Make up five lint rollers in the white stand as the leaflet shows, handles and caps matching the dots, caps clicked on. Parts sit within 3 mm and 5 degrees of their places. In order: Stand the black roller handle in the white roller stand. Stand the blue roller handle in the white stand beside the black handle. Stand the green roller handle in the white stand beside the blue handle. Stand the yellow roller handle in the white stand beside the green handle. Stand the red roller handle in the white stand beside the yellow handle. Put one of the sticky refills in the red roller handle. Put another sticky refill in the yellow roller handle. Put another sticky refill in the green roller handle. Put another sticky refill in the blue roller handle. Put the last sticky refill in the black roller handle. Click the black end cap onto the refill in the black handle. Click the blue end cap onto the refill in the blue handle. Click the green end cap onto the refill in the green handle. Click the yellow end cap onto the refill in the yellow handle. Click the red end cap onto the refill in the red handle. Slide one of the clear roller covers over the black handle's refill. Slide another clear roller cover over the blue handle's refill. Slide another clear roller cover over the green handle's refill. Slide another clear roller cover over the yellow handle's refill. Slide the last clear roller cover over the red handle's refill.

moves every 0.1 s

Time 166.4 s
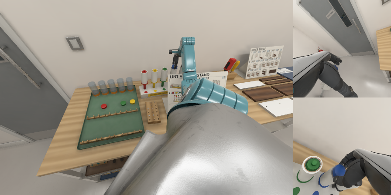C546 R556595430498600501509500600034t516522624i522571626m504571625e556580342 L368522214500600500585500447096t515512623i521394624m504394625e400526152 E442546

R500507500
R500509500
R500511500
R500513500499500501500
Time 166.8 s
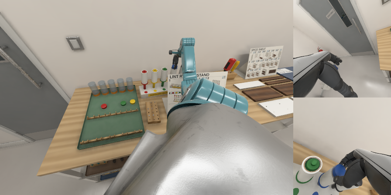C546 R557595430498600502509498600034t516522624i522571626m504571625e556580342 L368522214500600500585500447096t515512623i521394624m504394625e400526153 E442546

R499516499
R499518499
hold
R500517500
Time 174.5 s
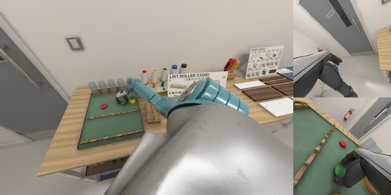C546 R453649380500600500400500509034t515522624i521572625m505572624e525599328 L368522214500600500585500447096t515512623i521394624m504394625e400526152 E442546

R500486500500501500500
R500473500
R501459500500503500500
R502449501500505500500
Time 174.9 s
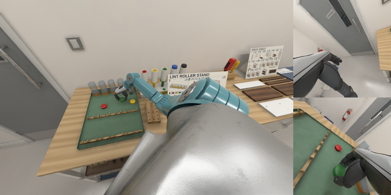C546 R454636380500600501401500512034t515522624i521572625m505572624e527598330 L368522214500600500585500447096t515512623i521394624m504394625e400526152 E442546

R503445502499507500500e502493508
R504444503499508500500
R507444504500509500500
R510445505500509500500
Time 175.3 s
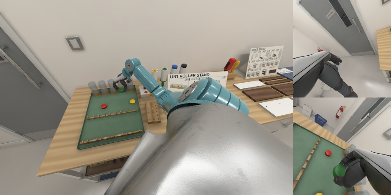C546 R456612382500600501403500525034t515522624i521572625m505572624e528594334 L368522214500600500585500447096t515512623i521394624m504394625e400526152 E442546

R514446507500509500500
R518449510499508499500
R526455514499508499500
R534462518500509500500
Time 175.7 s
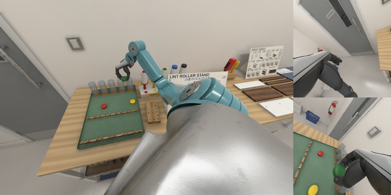C546 R466592387500600500407500537034t515522624i521572625m505572624e530587341 L368522214500600500585500447096t515512623i521394624m504394625e400526152 E442546

R541475522500509500500t505531490m500490498e516490508
R547488525500509500500
R549496526500509500500
R550499526500509499500
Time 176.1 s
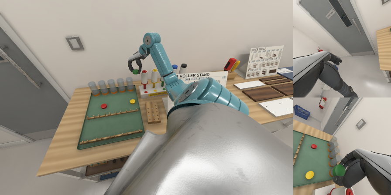C546 R485586397500600500413500549034t516522624i521572625m504572625e539583343 L368522214500600500585500447096t515512623i521394624m504394625e400526152 E442546

R550500526500509499500
R550499527500509499500
R549499527500509500500
R549499526500509500500
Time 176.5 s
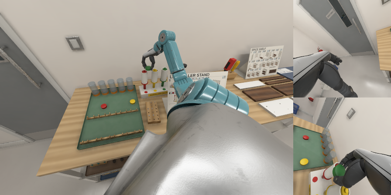C546 R507586408500600500420500560034t516522624i521572625m504572625e548580343 L368522214500600500585500447096t515512623i521394624m504394625e400526152 E442546

R550500526500509499500
R550500526501509499500
R549501526501508499500
R547503525500507499500
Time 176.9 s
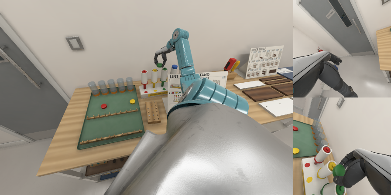C546 R528586420500600500428500569034t516522624i521572625m504572625e555575345 L368522214500600500585500447096t515512623i521394624m504394625e400526152 E442546

R537506519
R524509513501502499500
R511507507
R503503502
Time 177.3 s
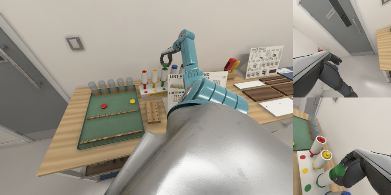C546 R537589424501600500430500571034t516522624i521572625m504572625e557571346 L368522214500600500585500447096t515512623i521394624m504394625e400526152 E442546

R500500500500500500500
hold
R500500500
R500501500
R500503500501500500500
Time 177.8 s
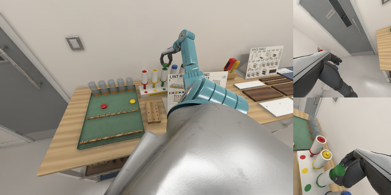C546 R537589424501600500430500571034t516522624i521572625m504572625e557571346 L368522214500600500585500447096t515512623i521394624m504394625e400526152 E442546

R499505500501500501500
R499506500501500501500
R500505500502500501500
R501505500
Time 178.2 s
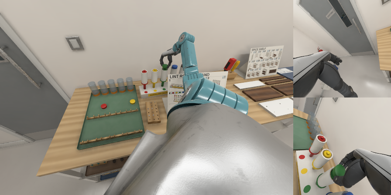C546 R537592425499600503430497571034t516522624i521572625m504572625e557574344 L368522214500600500585500447096t515512623i521394624m504394625e400526152 E442546

R500506500
R500506500
R500506500
R500506500
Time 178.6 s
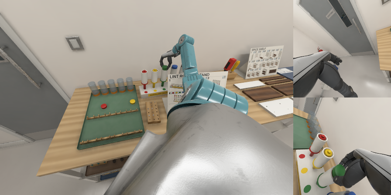C546 R537594425499600503430497571034t516522624i521572625m504572625e557575344 L368522214500600500585500447096t515512623i521394624m504394625e400526152 E442546

R500506500
R500506500
R500506500
R500508500
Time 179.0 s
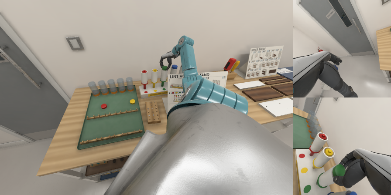C546 R537595425499600504430497571034t516522624i521572625m504572625e557576344 L368522214500600500585500447096t515512623i521394624m504394625e400526153 E442546

R500511500
R500513500499500500500
R500515500
R500517500t502531490i499478494
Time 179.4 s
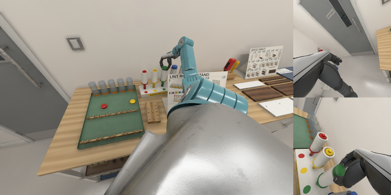C546 R537596425498600504430496571034t516522624i521572625m504571625e557576344 L368522214500600500585500447096t515512623i521394624m504394625e400526153 E442546

R500517500
R500517500
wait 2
R500513500
R500508500
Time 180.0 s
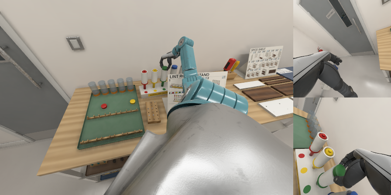C546 R537596425499600504430496571034t515523624i521572625m504572625e557576344 L368522214500600500585500447096t515512623i521394624m504394625e400526153 E442546

R500504500
R500501500t502524493i499483496m500493498
R500501500t501508498i500494499m500497499
R500501500t500499500i500501500m500501500
